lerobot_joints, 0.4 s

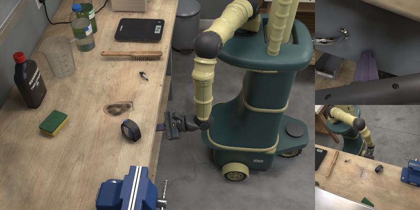R joints -67 74 7 98 65 -79 140, 420 463 755, 97 10 -23, 20 -85 48, 0. Torso joints 629. Camera 204 1360 1895, 13 -67 -74, -99 -13 -5
{"j1.pos": -66.8, "j2.pos": 74.5, "j3.pos": 6.7, "j4.pos": 97.9, "j5.pos": 64.5, "j6.pos": -79.2, "j7.pos": 140.4, "grip.pos": 0, "t1.pos": 629.5}

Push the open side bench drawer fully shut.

{"j1.pos": -69.6, "j2.pos": 73.7, "j3.pos": 8.3, "j4.pos": 100.6, "j5.pos": 67.8, "j6.pos": -82.1, "j7.pos": 141.7, "grip.pos": 36, "t1.pos": 630.0}
